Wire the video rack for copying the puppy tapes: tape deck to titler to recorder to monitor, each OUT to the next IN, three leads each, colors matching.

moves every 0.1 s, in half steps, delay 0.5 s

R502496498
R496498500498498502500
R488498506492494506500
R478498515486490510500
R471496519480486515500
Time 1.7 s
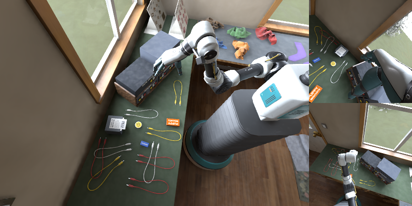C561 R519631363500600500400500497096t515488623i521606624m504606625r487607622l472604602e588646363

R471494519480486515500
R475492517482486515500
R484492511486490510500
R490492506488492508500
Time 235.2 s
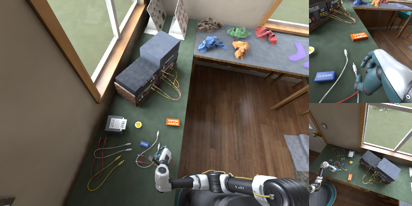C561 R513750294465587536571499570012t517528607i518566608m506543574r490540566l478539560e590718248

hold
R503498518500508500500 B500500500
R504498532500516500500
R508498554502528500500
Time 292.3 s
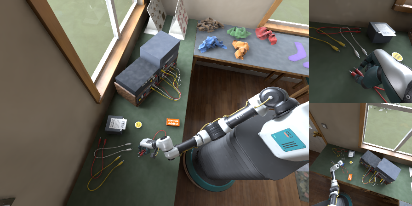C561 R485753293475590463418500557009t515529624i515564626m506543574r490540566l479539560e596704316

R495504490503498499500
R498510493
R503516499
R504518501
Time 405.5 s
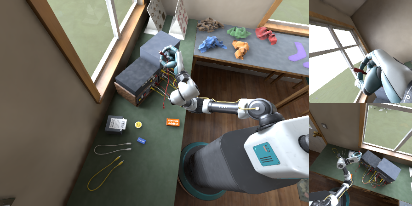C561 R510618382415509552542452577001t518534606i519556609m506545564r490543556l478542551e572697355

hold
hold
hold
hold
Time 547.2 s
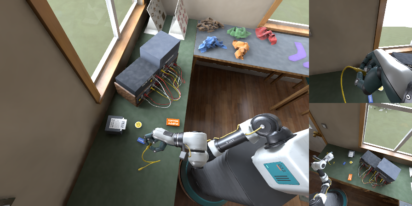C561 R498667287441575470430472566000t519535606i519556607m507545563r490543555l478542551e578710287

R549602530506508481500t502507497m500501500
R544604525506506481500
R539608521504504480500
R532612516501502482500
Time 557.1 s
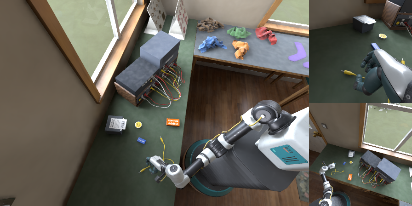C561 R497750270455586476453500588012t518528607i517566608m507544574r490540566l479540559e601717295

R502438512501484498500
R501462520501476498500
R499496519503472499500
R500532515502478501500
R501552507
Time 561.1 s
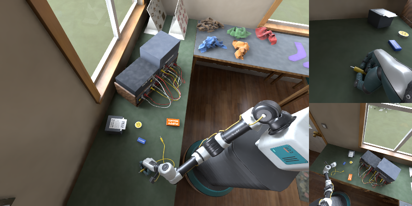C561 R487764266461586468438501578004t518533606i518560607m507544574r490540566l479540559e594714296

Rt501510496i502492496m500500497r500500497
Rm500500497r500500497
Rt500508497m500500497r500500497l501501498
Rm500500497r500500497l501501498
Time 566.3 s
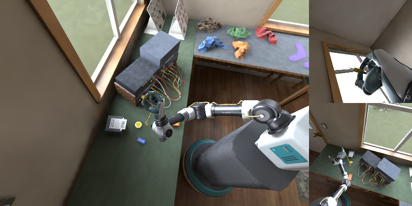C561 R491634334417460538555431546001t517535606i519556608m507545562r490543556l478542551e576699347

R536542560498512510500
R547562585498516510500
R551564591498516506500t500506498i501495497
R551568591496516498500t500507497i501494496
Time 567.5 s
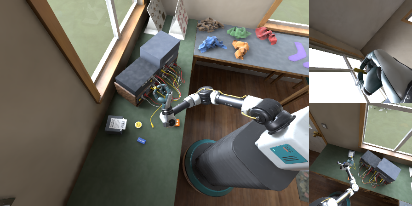C561 R506657363425460553562431536001t517535606i519556608m507545563r490543556l478542551e589693372

R537590574505504472500
R532588565491508470500
R526582556477510471500
R520570545469514474500t501509496i501492495
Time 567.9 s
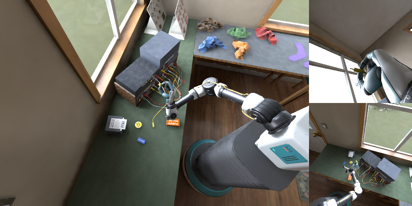C561 R514672380426460555558422522001t517535606i519556608m507545562r490543556l478542551e597685383

R518560536465518479500i501491495
R509552530465520481500i501492495
R502546527463522485500t501506498i501494497
R495540524465522485500t501505498i501495497
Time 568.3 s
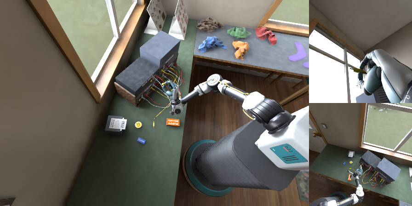C561 R520690394422473556544412519001t517535606i519556608m507545562r490543556l478542551e605683389

R491538522464522487500t501504498i501496498
R485534520464522487500m500500501
R483530519463524489500t501505498
R480526516465524490500t501506497i501494497
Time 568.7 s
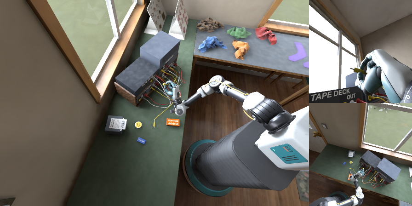C561 R523703402427498568535413534001t517535606i519556608m507545562r490543556l478542551e610686389

R480524516464524492500i501495497
R479520513464524492500t501504498i501496498m500500499
R479518513464526492500
R479516513464526492500
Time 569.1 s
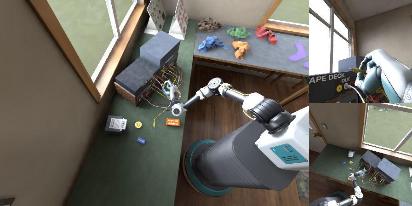C561 R522712407438520576534420549001t517535606i519556608m507545563r490543556l478542551e609689386

R482516512466524493500m500500501
R482514512466524493500
R485512511464524494500r500500501
R485510509464522494500
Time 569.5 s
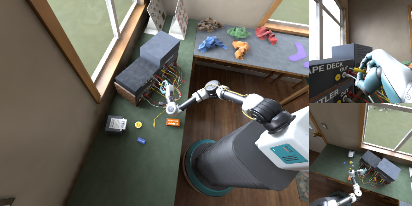C561 R518718411452542577539431561001t518535606i519556608m507545563r490543556l478542551e604691383

R485510509463522495500t500506498i500495497
R488510508467520495500t500505498m500500499r500500499
R491506507471516497500
R494504504479510498500
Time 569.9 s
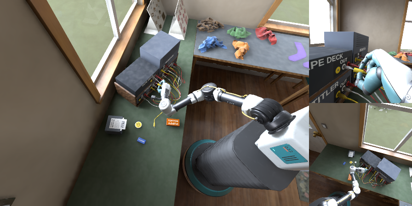C561 R515723413468561572547444568001t518535606i519556608m507545563r490543556l478542551e596692378

R497500503485508500500i501496498
R500500500491504501500m500500501
R503496499496502500500
R503496499
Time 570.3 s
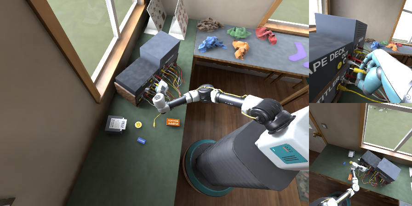C561 R512726415479578560555459573001t517535606i519556608m507545563r490543556l478542551e589691374

hold
hold
R495496507501502503500
R488496514503506503500
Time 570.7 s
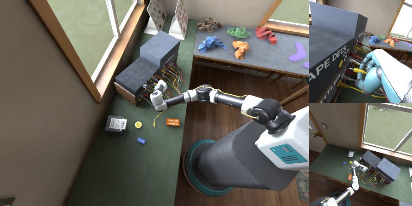C561 R511728415482583553558466574001t517535606i519557608m507545563r490543556l478542551e586689373

R483496519505508504500
R484496517505506504500
R486496514
R490494509502502501500
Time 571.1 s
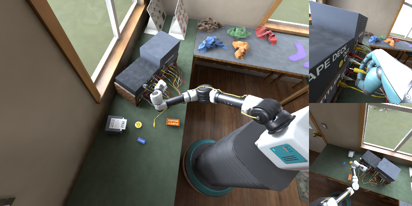C561 R511727415482583553558466574001t517535606i519557608m507545564r490543556l478542551e586689373

R493496506
R496496505
hold
R502494501
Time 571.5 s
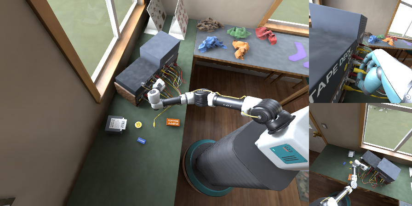C561 R508728419483582555562466570001t517535606i519557608m507545564r490543556l478542551e581691366

hold
hold
R503496499
hold
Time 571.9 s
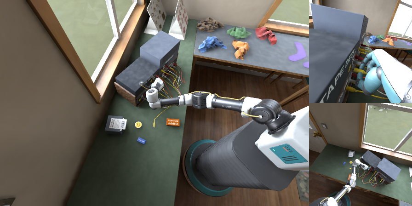C561 R506728421483581556563465570001t517535606i519557608m507545564r490543556l478542551e578691362

R500496500
hold
R499494502
Rt502505498i501495497
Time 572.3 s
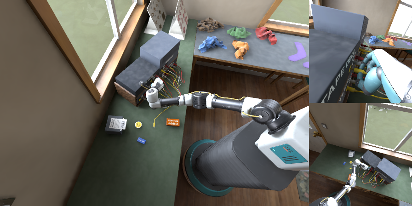C561 R506727421483581556563465570001t517535606i519557608m507545564r490543556l478542551e578691362

Rt502506497i501494496m500500499
Rt502507497i501493496
Rt502508497i501492496
Rt503509496i502491495
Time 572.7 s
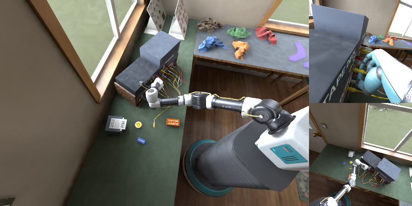C561 R505727421483581556563465570001t516535606i519557608m507545564r490543556l478542551e577691361

Rt503510496
R499496502t503517491i503485490m500500501r500500501l501500501
R495494502501500503500t505525483i505477482
R491494505501502503500t505527480i505475479
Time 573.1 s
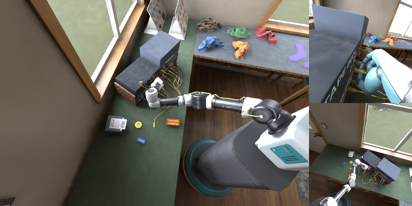C561 R505727421483581556563465570001t516535606i519556608m507545563r490543556l478542551e577691361

R490494504t506527480r500500499
R490494504502504501500m500500499l500500499
R489492506i507474478
R485492509501502503500
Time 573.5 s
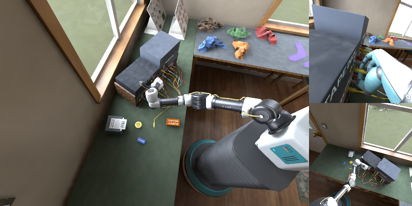C561 R505727421483581556563465570000t516535606i519557608m507545563r490543557l478542551e576691361

R485494511501502503500
R486494507
hold
hold
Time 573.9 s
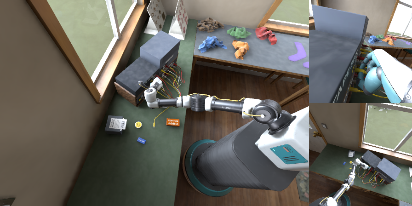C561 R504727422484581557565465568000t516537605i518557608m507545563r490543556l478542551e573690357

hold
R496492505500498500500
R501492503498494499500
R506492500
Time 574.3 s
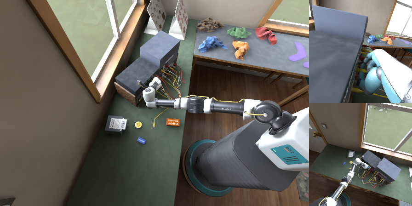C561 R502727423485580557566465567000t514538605i518558608m507545563r490543556l478542551e567686350

R512492498498494499500
hold
hold
R508492497
R507492499500500500500
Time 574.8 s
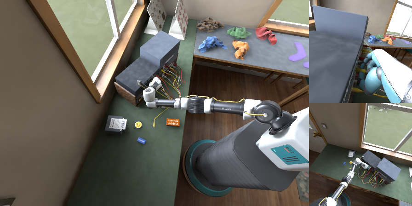C561 R502727423484581557565465568000t514538605i518558608m507545563r490543556l478542551e569687352

R507492499
hold
Rt502515491i503485491
Rt499500500i500499500
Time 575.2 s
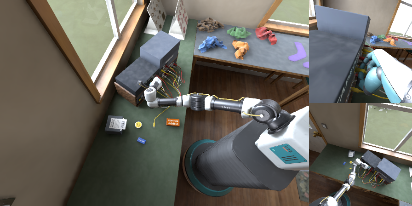C561 R503728422483581556563466570000t515537605i518558608m507545563r490543556l478542551e573690358

Rt500498500i500502500
Rt500496500i499505500
Rt501493500i499509499m500499503r500499502l500499501
Rt502492501m500499506r500497503l501497503
Rt502495500i500504500r500498506l501498505
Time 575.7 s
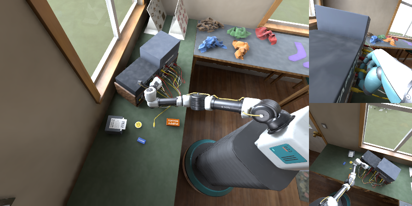C561 R503727422483581556563466570000t516537606i518557608m507545563r490543556l478542551e574690358

Rt501499500m500500506
Rm500500506r500500503l500500502
Rt500501500i500499500r500500502l500500503
Rt500501500r500500502
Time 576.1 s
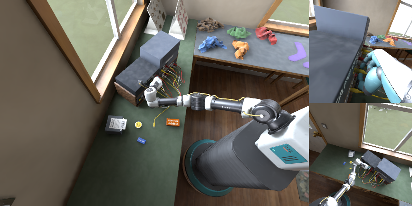C561 R503727422483581556563466570007t516532606i518562608m507545563r490542556l478542551e574690358

R504492495r500500502l500500503
R506486492r500500502
R509476484r500500502
R514464471501498498500l501500501
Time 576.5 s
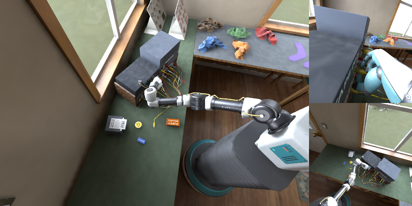C561 R503727423483581556563466570013t517527607i518566608m507544571r490540562l479539556e574690358

R520452452503496497500
R510458439502486494500
R487482436500474494500
R467504439498464495500
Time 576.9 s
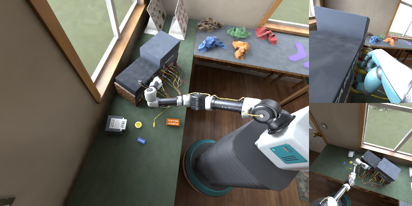C561 R503726422483581556563466570012t517528607i518565608m507544574r490540565l478539559e574690359

R459518442497460497500
R461520443497458497500
R464520442497456497500
R469518439494456498500
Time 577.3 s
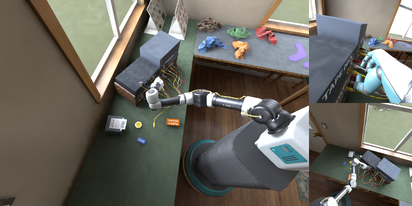C561 R505720414482581556560464571011t517528607i518565608m507544574r490540566l479539560e579690365

R472518437494458498500
R475518435494458498500
R478520433494458498500
R483520430494456498500
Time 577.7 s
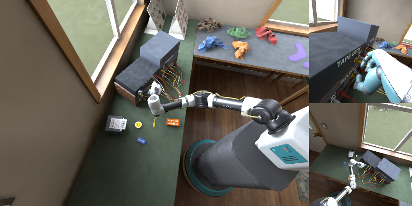C561 R498722403471582549539463584011t517528607i518565608m507544574r490540566l479539560e582693365

R489518426494456498500
R493516423494458498500
R497516423494458498500
R501516420493458497500
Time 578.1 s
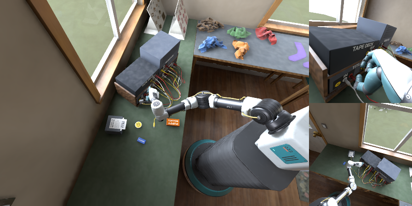C561 R491727391461584537513465593011t517528607i518565608m507544574r490540566l479539560e586696366

R506516418493456497500
R511512416493458497500
R516512416493458497500
R521510413493458497500
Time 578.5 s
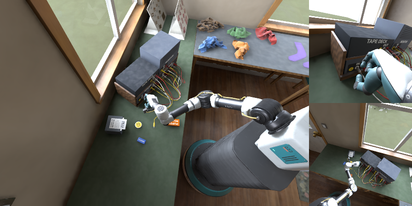C561 R488731376454586522486468594011t517528607i518565608m507544574r490540566l479539560e591698368

R525508413492458499500
R530506413492458499500
R534504412492458499500
R539500410492458499500
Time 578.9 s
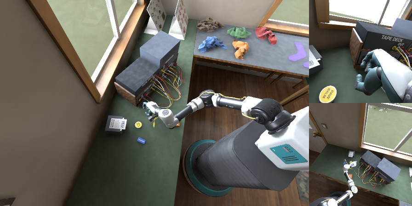C561 R488734360452588505460473587011t517528607i518565608m507544574r490540566l479539560e595700370

R544496410490458498500
R546494411490458498500
R549492412491458496500
R550488415491458496500
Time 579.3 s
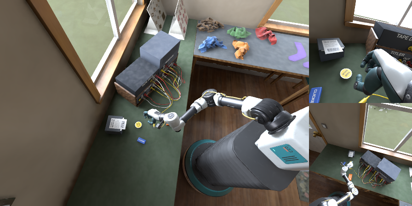C561 R493737343454588488437477574011t517528607i518565608m507544574r490540566l479539560e600701372

R548484416492458494500
R544484421494458493500
R538486425497458492500
R532488433497460492500
